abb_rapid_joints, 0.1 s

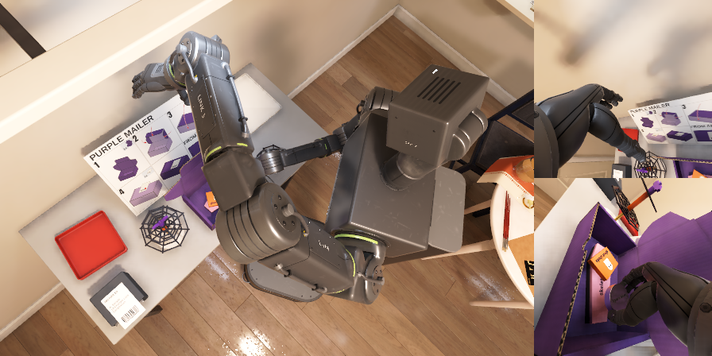R joints -7 18 -36 112 -9 -57 6, 397 -74 75, 19 -18 -96, 83 56 6, 41, tips 13 13 104, 18 67 105, 3 65 105, -11 61 102, -23 62 92. L joints 135 7 -116 77 104 -68 66, 568 -31 568, 0 0 -100, -100 0 0, 81, tips 13 10 103, 18 -89 104, 3 -90 105, -11 -90 102, -24 -88 86. Torso joints 879. Base. Camera 326 328 1194, -4 -37 -93, -95 -28 15
T_ROB_R: MoveAbsJ [-6.8,17.8,-35.9,112.2,-8.5,-57.1,5.6], vmax, fine, tool0;
T_ROB_R: g_MoveTo 40.8;
T_ROB_R: Set_thumb [12.9,12.7,104.2];
T_ROB_R: Set_index [17.6,66.9,105.1];
T_ROB_R: Set_middle [3.0,65.2,104.9];
T_ROB_R: Set_ring [-10.8,60.5,101.8];
T_ROB_R: Set_little [-23.0,61.7,91.9];
T_ROB_L: MoveAbsJ [134.9,6.6,-116.1,77.4,104.0,-67.6,66.2], vmax, fine, tool0;
T_ROB_L: g_MoveTo 80.6;
T_ROB_L: Set_thumb [12.7,10.3,103.3];
T_ROB_L: Set_index [17.7,-89.1,104.2];
T_ROB_L: Set_middle [3.3,-89.6,105.2];
T_ROB_L: Set_ring [-10.5,-90.1,102.1];
T_ROB_L: Set_little [-23.6,-87.9,85.7];
Set_torso [879.1];
Set_base [0.0,0.0,0.0];

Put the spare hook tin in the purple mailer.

T_ROB_R: MoveAbsJ [-5.9,16.1,-36.3,106.0,-9.2,-55.6,6.0], vmax, fine, tool0;
T_ROB_R: g_MoveTo 26.4;
T_ROB_R: Set_thumb [13.7,24.8,102.4];
T_ROB_R: Set_index [17.2,58.6,104.6];
T_ROB_R: Set_middle [3.2,62.0,104.2];
T_ROB_R: Set_little [-23.0,61.6,91.9];
Set_base [0.0,-0.1,0.0];
